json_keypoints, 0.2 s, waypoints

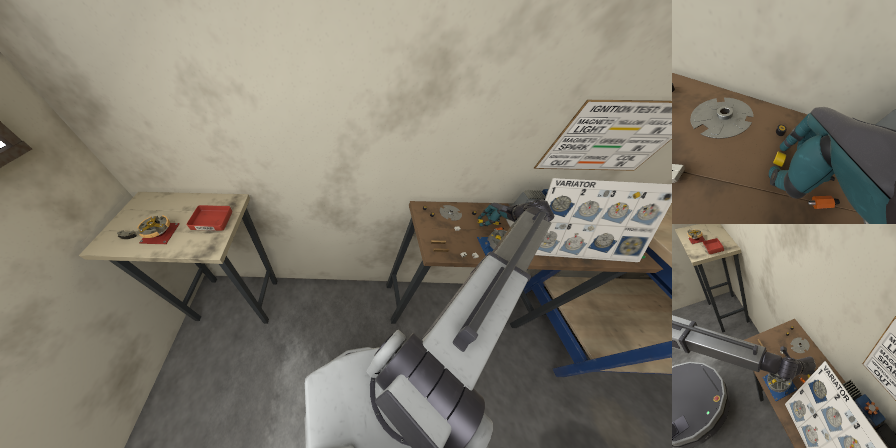R 600 -580 17, 13 32 -94, 93 -37 0, 10, tips 15 26 122, 15 69 123, 7 35 81, -8 31 76, -18 30 68. Base. Camera 31 158 760, 65 -9 -75, -14 -99 0
{"arm": {"points": [584.5, -618.4, 129.5, 585.6, -574.7, 16.8, 613.8, -586.1, 16.7], "thumb": [14.7, 26.2, 121.7], "index": [15.0, 68.7, 123.0], "middle": [6.7, 34.5, 81.2], "ring": [-8.3, 30.6, 75.5], "little": [-17.8, 30.4, 67.5]}, "base": [0.0, 0.0, 0.000]}

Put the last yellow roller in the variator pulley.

{"arm": {"points": [584.1, -617.7, 129.7, 585.5, -574.2, 16.8, 614.0, -586.6, 16.7], "thumb": [14.7, 26.4, 121.7], "index": [15.0, 69.3, 122.9], "middle": [6.2, 36.0, 85.3], "ring": [-8.4, 31.4, 77.5], "little": [-17.8, 31.5, 69.4]}}
